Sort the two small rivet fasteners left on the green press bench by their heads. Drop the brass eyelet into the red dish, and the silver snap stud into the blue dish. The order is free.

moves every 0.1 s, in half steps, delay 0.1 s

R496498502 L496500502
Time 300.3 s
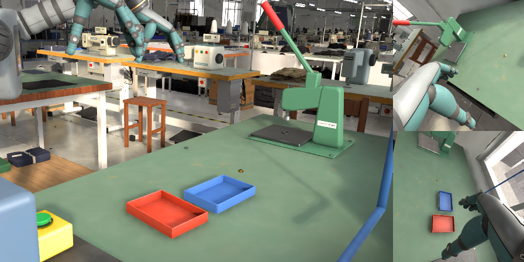C516 R455519433500600501594500534096t515488623i521606624m504606625r487607622l472604602e380500396 L474531518500600500406500466096t515512623i521394624m504394625r487393622l472396602e411492565

Rm500498500
Ri498500500m500481499r500489501l500498501
R498500500i496500500m500456485r500458494l502476507
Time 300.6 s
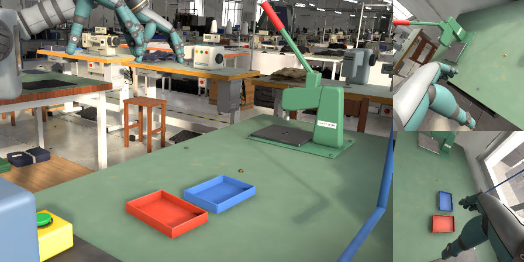C516 R455519433500600501594500534096t515488623i521606624m504605625r487607622l472604602e380500396 L474531518500600500406500466096t515512623i521394624m504394625r487393622l472396602e411492565

Ri495500500m502444462r502436467l506446496
Rm502457456r503447447l507438468 L498498500
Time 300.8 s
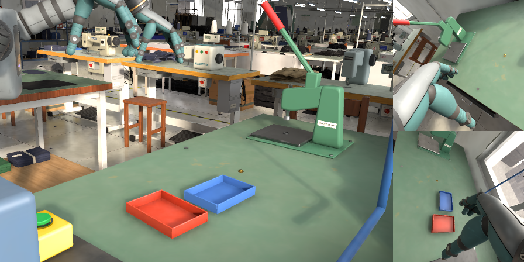C516 R455519432500600501594500534087t515488623i518605624m504574618r487579621l473591608e380500396 L474531518500600500406500466096t515512623i521394624m504394625r487393622l472396602e411492565

Ri498500500m502481467r502475452l504461454
Rm501495486l501487464
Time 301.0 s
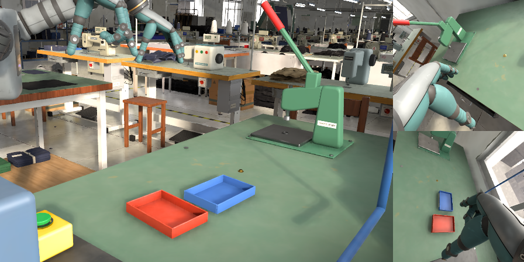C516 R455519432500600501594500534071t515488623i516604624m506544582r490539574l478539578e380500396 L474531518500600500406500466096t515512623i521394624m504394625r487393622l472396602e411492565

Rm500498493l501500485
Rm500500495r500500498l501500497
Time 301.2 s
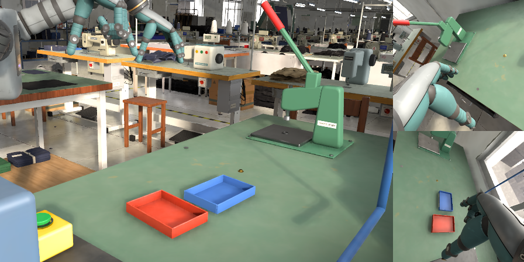C516 R455519432500600501594500534072t515488623i516605624m506544579r490540568l478539564e380500396 L474531518500600500406500466096t515512623i521394624m504394625r487393622l472396602e411492565

Rl501500498e508508498
Re516520493
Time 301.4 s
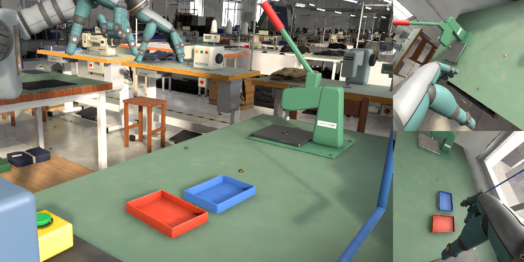C516 R455519432500600501594500534072t515488623i516605624m506544574r490540567l479539563e381501396 L474531518500600500406500466096t515512623i521394624m504394625r487393622l472396602e411492565

Rl500500498e522524493
R498500504t500504501i499496501l500500497e522524493 L496498502
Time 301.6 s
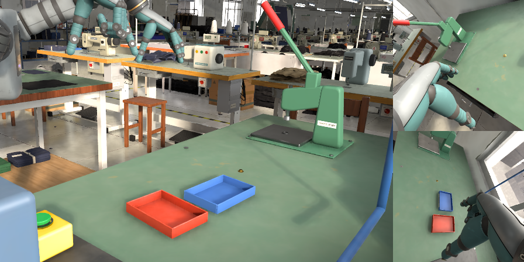C516 R455519432500600501594500534072t515488623i516605624m506544574r490540567l479539562e382502395 L474531518500600500406500466096t515512623i521394624m504394625r487393622l472396602e411492565

R501504510t500510501i499491501 L494498506
R503508520500498500500t500511501i500489501 L491498513
